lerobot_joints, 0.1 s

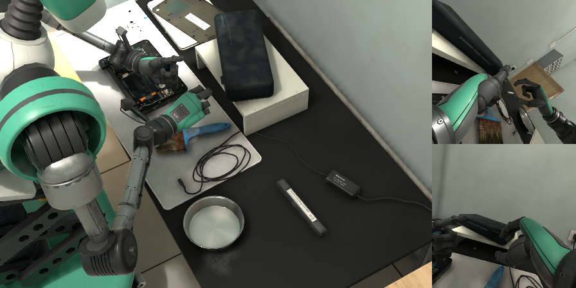R joints 29 23 -55 105 111 36 -69, 533 52 146, 57 48 -67, 79 -7 61, 32, tips 15 23 125, 24 70 125, 6 70 125, -10 40 66, -21 39 59. L joints 46 50 -61 72 4 58 124, 500 150 129, -20 -98 2, -98 19 -2, 0, tips 67 -95 80, 23 -42 60, 6 -41 60, -12 -35 48, -29 -43 57. Torso joints 6. Camera 126 -988 1412, 24 56 -79, 88 -47 -6
{"right_j1.pos": 29.1, "right_j2.pos": 23.3, "right_j3.pos": -55.1, "right_j4.pos": 105.1, "right_j5.pos": 110.9, "right_j6.pos": 36.1, "right_j7.pos": -69.1, "right_grip.pos": 33, "right_thumb_x.pos": 14.6, "right_thumb_y.pos": 23.1, "right_thumb_z.pos": 124.6, "right_index_x.pos": 23.6, "right_index_y.pos": 69.9, "right_index_z.pos": 125.2, "right_middle_x.pos": 5.9, "right_middle_y.pos": 70.4, "right_middle_z.pos": 124.8, "right_ring_x.pos": -9.7, "right_ring_y.pos": 40.5, "right_ring_z.pos": 65.9, "right_little_x.pos": -21.4, "right_little_y.pos": 38.8, "right_little_z.pos": 59.4, "left_j1.pos": 45.8, "left_j2.pos": 50.1, "left_j3.pos": -61.0, "left_j4.pos": 71.5, "left_j5.pos": 4.2, "left_j6.pos": 58.2, "left_j7.pos": 123.6, "left_grip.pos": 0, "left_thumb_x.pos": 66.8, "left_thumb_y.pos": -94.6, "left_thumb_z.pos": 79.6, "left_index_x.pos": 22.7, "left_index_y.pos": -42.0, "left_index_z.pos": 59.6, "left_middle_x.pos": 5.6, "left_middle_y.pos": -40.9, "left_middle_z.pos": 60.2, "left_ring_x.pos": -11.7, "left_ring_y.pos": -34.7, "left_ring_z.pos": 47.7, "left_little_x.pos": -28.7, "left_little_y.pos": -42.8, "left_little_z.pos": 56.8, "t1.pos": 6.4}

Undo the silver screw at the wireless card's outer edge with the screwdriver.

{"right_j1.pos": 29.2, "right_j2.pos": 23.2, "right_j3.pos": -55.1, "right_j4.pos": 105.1, "right_j5.pos": 111.2, "right_j6.pos": 36.1, "right_j7.pos": -69.5, "right_grip.pos": 33, "right_thumb_x.pos": 15.0, "right_thumb_y.pos": 22.9, "right_thumb_z.pos": 123.9, "right_index_x.pos": 23.5, "right_index_y.pos": 69.5, "right_index_z.pos": 125.5, "right_middle_x.pos": 5.9, "right_middle_y.pos": 70.4, "right_middle_z.pos": 124.8, "right_ring_x.pos": -9.7, "right_ring_y.pos": 40.5, "right_ring_z.pos": 65.9, "right_little_x.pos": -21.3, "right_little_y.pos": 38.9, "right_little_z.pos": 59.1, "left_j1.pos": 38.2, "left_j2.pos": 48.7, "left_j3.pos": -54.6, "left_j4.pos": 75.2, "left_j5.pos": 12.7, "left_j6.pos": 51.8, "left_j7.pos": 115.8, "left_grip.pos": 0, "left_thumb_x.pos": 65.0, "left_thumb_y.pos": -95.7, "left_thumb_z.pos": 79.5, "left_index_x.pos": 22.7, "left_index_y.pos": -44.5, "left_index_z.pos": 55.9, "left_middle_x.pos": 5.2, "left_middle_y.pos": -43.6, "left_middle_z.pos": 55.7, "left_ring_x.pos": -11.8, "left_ring_y.pos": -37.6, "left_ring_z.pos": 47.5, "left_little_x.pos": -29.0, "left_little_y.pos": -44.3, "left_little_z.pos": 55.8, "t1.pos": 5.8}
